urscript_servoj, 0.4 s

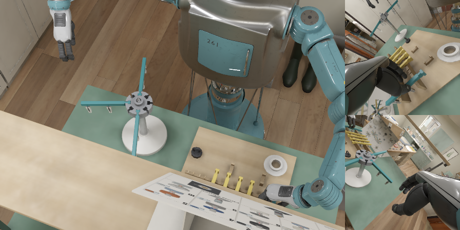R joints 150 85 -108 105 102 -84 3, 426 -420 333, 0 0 -100, 94 34 0, 44, tips 15 17 124, 22 76 125, 4 76 125. L joints 85 44 -74 52 115 -82 -85, 577 322 92, 5 0 -100, -3 100 0, 19, tips 15 -30 125, 21 -64 126, 3 -64 126. Torso joints 299. Base. Camera 1098 232 1400, -46 -21 -86, -38 92 -2
servoj([2.6165, 1.4782, -1.8836, 1.8339, 1.7869, -1.4745, 0.0537]) # right
rq_move(139) # right
set_thumb([0.015, 0.017, 0.124]) # right
set_index([0.022, 0.076, 0.125]) # right
set_middle([0.004, 0.076, 0.125]) # right
servoj([1.4844, 0.7743, -1.2994, 0.9131, 2.0122, -1.4361, -1.4845]) # left
rq_move(204) # left
set_thumb([0.015, -0.030, 0.125]) # left
set_index([0.021, -0.064, 0.126]) # left
set_middle([0.003, -0.064, 0.126]) # left
set_torso([0.299])
set_base([0.000, 0.000, 0.0000])

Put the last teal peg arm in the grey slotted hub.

set_index([0.022, 0.075, 0.125]) # right
servoj([1.4722, 0.7716, -1.2978, 0.9074, 2.0080, -1.4277, -1.4927]) # left
set_base([0.000, 0.000, 0.0001])
